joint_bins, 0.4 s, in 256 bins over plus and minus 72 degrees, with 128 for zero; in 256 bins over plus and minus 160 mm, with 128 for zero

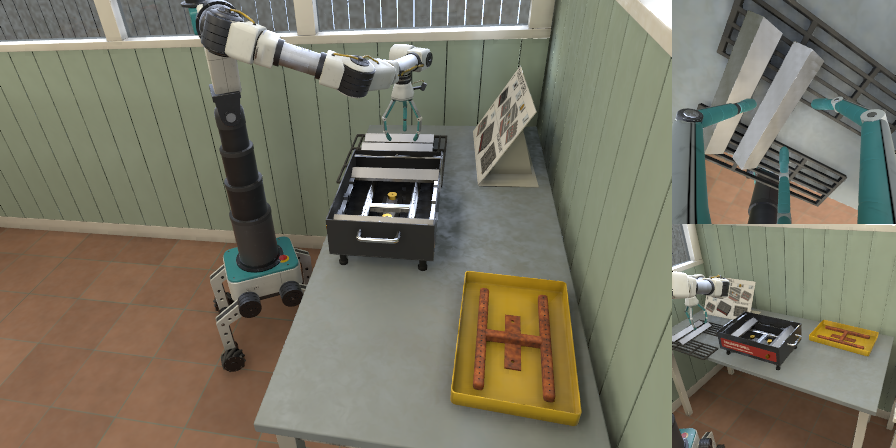R joints 66 26 -76 66 -111 83 -22, 608 -94 81, 0 0 -100, -49 -87 0, 91, tips 0 -52 199, 45 26 199, -45 26 199. Torso joints 456. Base. Camera -67 -1710 908, 19 80 -57, 95 -29 -9

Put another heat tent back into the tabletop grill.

123 128 126 131 125 124 132 133 128 128 128 128 128 128 128 128 128 128 128 128 128
